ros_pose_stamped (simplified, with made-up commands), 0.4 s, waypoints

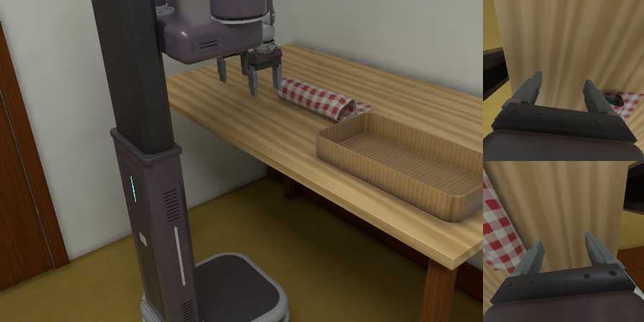R 291 42 102, 0 -1 -100, -100 0 0, 80. L 287 216 104, 0 0 -100, 100 0 0, 80. Base. Camera -591 -1180 665, 47 74 -48, 83 -56 -6
right_pose: {position: {x: 0.2910, y: 0.0425, z: 0.1017}, orientation: {x: 0.708, y: -0.706, z: 0.002, w: 0.003}}
right_gripper: {position: 0.0799}
left_pose: {position: {x: 0.2871, y: 0.2164, z: 0.1039}, orientation: {x: 0.706, y: 0.708, z: 0.000, w: 0.003}}
left_gripper: {position: 0.0804}
base: {forward: 0.0000, left: 0.0000, turn_left: 0.000}

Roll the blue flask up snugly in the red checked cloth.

right_pose: {position: {x: 0.2918, y: 0.0392, z: 0.1015}, orientation: {x: 0.708, y: -0.706, z: 0.000, w: 0.002}}
left_pose: {position: {x: 0.2879, y: 0.2132, z: 0.1044}, orientation: {x: 0.706, y: 0.708, z: 0.001, w: 0.001}}
base: {forward: 0.0493, left: -0.0597, turn_left: 0.000}
